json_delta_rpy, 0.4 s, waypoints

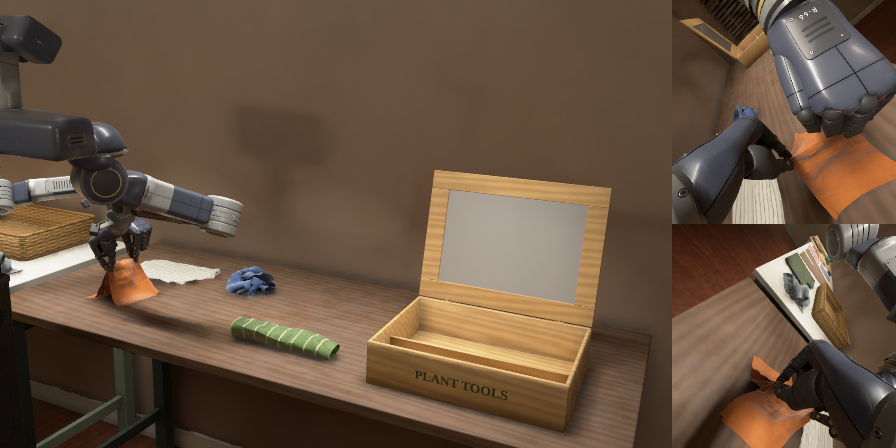R 347 58 920, 21 1 -98, 0 100 1, 0, tips 13 38 124, 17 51 125, 6 45 63, -10 43 56, -22 42 51. L 451 57 921, 0 -1 -100, -1 100 -1, 0, tips 14 -40 126, 17 -52 126, 6 -45 63, -10 -43 56, -22 -41 51. Base. Camera -999 -1355 1538, 86 45 -25, 47 -88 2

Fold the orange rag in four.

{"right": {"position": {"x": -0.2, "y": -9.8, "z": 38.9}, "rotation": {"roll": -0.2, "pitch": 0.1, "yaw": 0.0}, "grip": 0.01, "thumb": {"thumb_x": 3.8, "thumb_y": 18.8, "thumb_z": -7.2}, "index": {"index_x": 3.8, "index_y": -18.7, "index_z": -8.5}, "middle": {"middle_x": 0.0, "middle_y": -0.5, "middle_z": 0.3}, "ring": {"ring_x": -0.1, "ring_y": 0.3, "ring_z": -0.2}, "little": {"little_x": 0.6, "little_y": -0.8, "little_z": 0.7}}, "left": {"position": {"x": 0.7, "y": -8.0, "z": 40.2}, "rotation": {"roll": 0.3, "pitch": 0.0, "yaw": 0.1}, "thumb": {"thumb_x": 2.7, "thumb_y": -22.5, "thumb_z": -8.3}, "index": {"index_x": 2.9, "index_y": 20.3, "index_z": -8.5}, "middle": {"middle_x": 0.0, "middle_y": 0.2, "middle_z": 0.6}, "ring": {"ring_x": -0.1, "ring_y": -0.3, "ring_z": -0.2}, "little": {"little_x": 0.7, "little_y": 0.8, "little_z": 0.7}}}
